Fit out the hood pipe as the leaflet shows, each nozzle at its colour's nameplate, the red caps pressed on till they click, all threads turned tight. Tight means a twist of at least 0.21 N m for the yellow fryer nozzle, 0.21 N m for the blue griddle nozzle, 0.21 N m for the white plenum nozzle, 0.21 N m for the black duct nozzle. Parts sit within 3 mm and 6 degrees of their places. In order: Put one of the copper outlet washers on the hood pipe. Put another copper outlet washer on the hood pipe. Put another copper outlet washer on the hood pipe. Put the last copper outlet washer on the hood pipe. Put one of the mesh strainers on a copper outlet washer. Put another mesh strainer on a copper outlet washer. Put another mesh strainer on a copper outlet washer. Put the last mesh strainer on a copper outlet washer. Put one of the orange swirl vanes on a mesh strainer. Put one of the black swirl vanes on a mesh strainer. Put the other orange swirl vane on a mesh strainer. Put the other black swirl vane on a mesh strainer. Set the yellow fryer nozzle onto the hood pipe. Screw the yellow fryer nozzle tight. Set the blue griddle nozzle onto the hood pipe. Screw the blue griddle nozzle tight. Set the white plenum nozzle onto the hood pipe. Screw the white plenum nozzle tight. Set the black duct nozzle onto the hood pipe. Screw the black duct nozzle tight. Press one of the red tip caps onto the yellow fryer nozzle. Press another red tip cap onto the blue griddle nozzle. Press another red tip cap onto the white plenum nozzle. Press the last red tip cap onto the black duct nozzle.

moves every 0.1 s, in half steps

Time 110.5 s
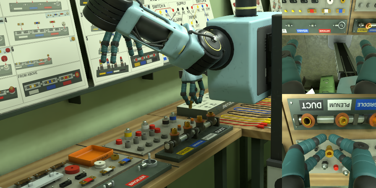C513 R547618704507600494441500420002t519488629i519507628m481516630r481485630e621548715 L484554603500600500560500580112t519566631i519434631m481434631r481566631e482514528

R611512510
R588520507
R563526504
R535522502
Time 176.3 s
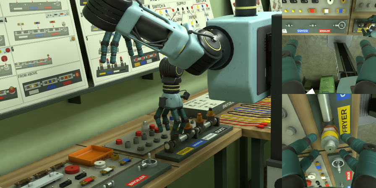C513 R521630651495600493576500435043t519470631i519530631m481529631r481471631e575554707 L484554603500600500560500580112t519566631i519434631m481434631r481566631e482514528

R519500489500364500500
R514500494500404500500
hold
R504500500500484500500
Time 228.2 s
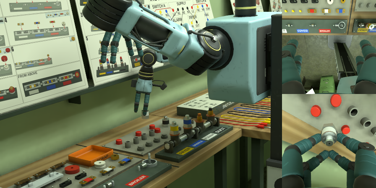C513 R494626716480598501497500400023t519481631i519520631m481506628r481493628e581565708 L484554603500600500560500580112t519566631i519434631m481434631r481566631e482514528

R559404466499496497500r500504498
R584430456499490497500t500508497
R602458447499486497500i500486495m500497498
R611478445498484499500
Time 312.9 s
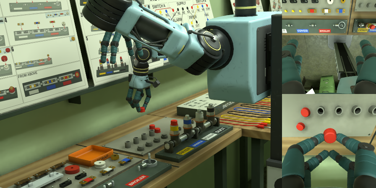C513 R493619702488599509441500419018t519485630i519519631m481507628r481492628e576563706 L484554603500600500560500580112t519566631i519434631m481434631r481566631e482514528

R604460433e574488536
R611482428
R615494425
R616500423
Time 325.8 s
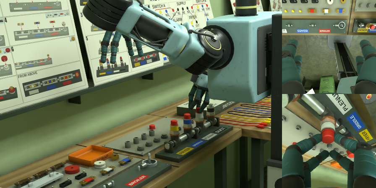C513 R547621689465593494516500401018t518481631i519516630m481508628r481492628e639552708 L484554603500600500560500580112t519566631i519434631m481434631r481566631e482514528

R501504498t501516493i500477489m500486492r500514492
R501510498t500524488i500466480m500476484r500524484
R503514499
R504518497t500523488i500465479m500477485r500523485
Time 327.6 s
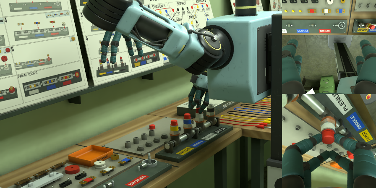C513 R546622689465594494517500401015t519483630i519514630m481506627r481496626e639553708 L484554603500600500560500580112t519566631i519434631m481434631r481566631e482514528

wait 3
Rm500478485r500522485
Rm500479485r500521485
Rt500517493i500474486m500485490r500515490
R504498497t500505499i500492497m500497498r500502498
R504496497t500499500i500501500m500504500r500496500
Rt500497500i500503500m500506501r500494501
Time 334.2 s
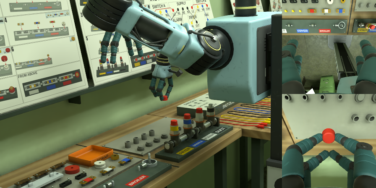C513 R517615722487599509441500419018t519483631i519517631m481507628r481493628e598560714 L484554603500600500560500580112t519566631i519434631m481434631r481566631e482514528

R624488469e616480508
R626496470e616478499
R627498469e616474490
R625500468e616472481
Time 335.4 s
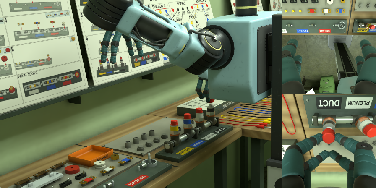C513 R560617711488599508441500419018t519483631i519517631m481507628r481493628e642549707 L484554603500600500560500580112t519566631i519434631m481434631r481566631e482514528

hold
hold
R501502498
R499506497
R499510497
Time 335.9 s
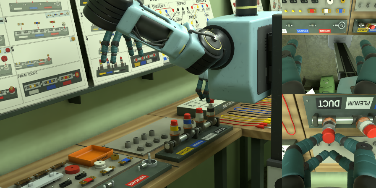C513 R560618711489599508441500419018t519483631i519517631m481507628r481493628e642549707 L484554603500600500560500580112t519566631i519434631m481434631r481566631e482514528

R499510497
R501512498
R501512498
R501514498
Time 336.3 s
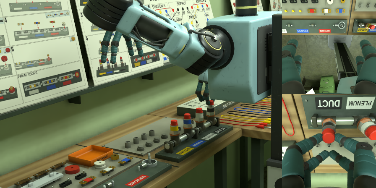C513 R560620711488599508441500419018t519483631i519517631m481507628r481493628e641550707 L484554603500600500560500580112t519566631i519434631m481434631r481566631e482514528

R502514496
R502512496
hold
hold
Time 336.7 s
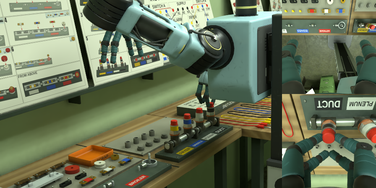C513 R560622711489599508441500419017t519483631i519516631m481507628r481493628e641550707 L484554603500600500560500580112t519566631i519434631m481434631r481566631e482514528

hold
R501502498t500509498i499485495m500495499r500504499
R501504498t500516494i499474488m500485493r500515493
R503510499t500524488i499464478m500475484r500525484
R503516499t500524488i499464478m500475483
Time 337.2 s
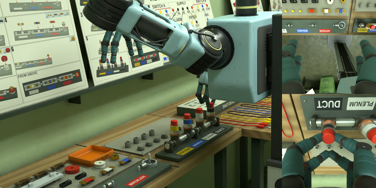C513 R560622711489599508441500419015t519484630i519515631m481505627r481495627e641551707 L484554603500600500560500580112t519566631i519434631m481434631r481566631e482514528

R503520499t500525488r500525483
R501522498i499464477
Rt500524489
hold
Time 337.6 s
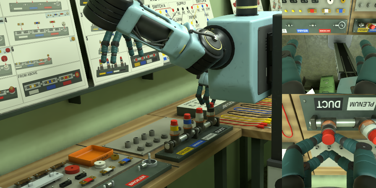C513 R560623711489599509441500419015t519484630i519515630m481505627r481495627e640551708 L484554603500600500560500580112t519566631i519434631m481434631r481566631e482514528

R503506499
R503496499
R503494499
hold
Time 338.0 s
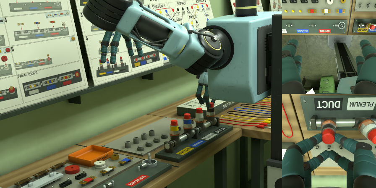C513 R560622711489599508441500419015t519484630i519515630m481505627r481495627e641551707 L484554603500600500560500580112t519566631i519434631m481434631r481566631e482514528

hold
hold
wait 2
Rt500513495i500480491m500487493r500513493
Rt500499500i500499500m500499500r500499500
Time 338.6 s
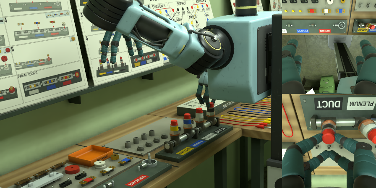C513 R560622711488599508441500419015t519484630i519515631m481505627r481495627e641551707 L484554603500600500560500580112t519566631i519434631m481434631r481566631e482514528

R501498498500502500500t500498500i500502500m500502500r500498500
R501498498t500496500i500504500m500504500r500496500
Rt500490500i500510499m500515501r500487501
R501496498t500477500i500523500m500528503r500473503
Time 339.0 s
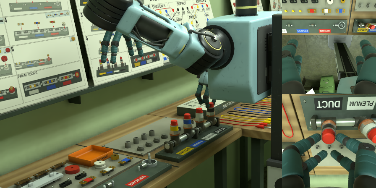C513 R560622711489599508440500420032t519475631i519523631m481514629r481486629e641551707 L484554603500600500560500580112t519566631i519434631m481434631r481566631e482514528

R501478498t500479500i500523500m500530503r500470503
R502456496500498500500i500516500m500523502r500477502
R501432494t500495500m500513500r500487500
R496414485
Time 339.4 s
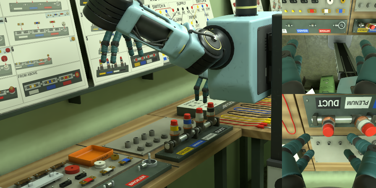C513 R560616711488599508441500419068t519458631i519542631m481540631r481460631e642549707 L484554603500600500560500580112t519566631i519434631m481434631r481566631e482514528

R490408471496500494500r500497500
R484408455492500489500m500502500
R481416444489500486500
R481424439490500484500
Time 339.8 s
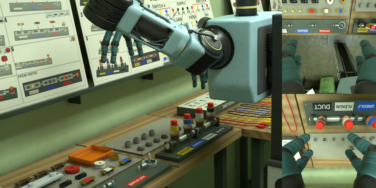C513 R557599703494600504441500420069t519457631i519542631m481543631r481458631e638549709 L484554603500600500560500580112t519566631i519434631m481434631r481566631e482514528

R483438445491500487500
R486454455492500489500e450498520
R492472471
hold
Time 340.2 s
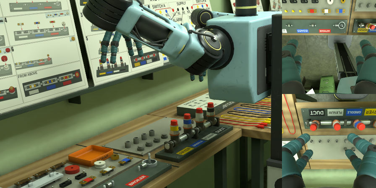C513 R555591696499600501441500420069t519457631i519542631m481543631r481458631e629549712 L484554603500600500560500580112t519566631i519434631m481434631r481566631e482514528

hold
hold
hold
hold
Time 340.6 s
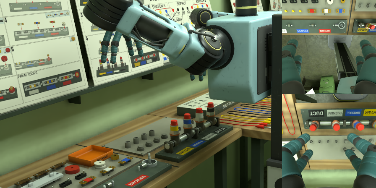C513 R555591696500600500441500420069t519457631i519542631m481543631r481458631e629549713 L484554603500600500560500580112t519566631i519434631m481434631r481566631e482514528

hold
hold
hold
hold
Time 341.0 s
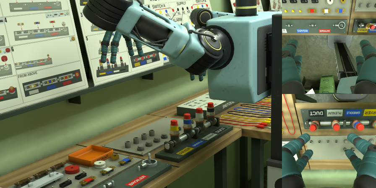C513 R555591696500600500441500420069t519457631i519542631m481543631r481458631e629549713 L484554603500600500560500580112t519566631i519434631m481434631r481566631e482514528

done
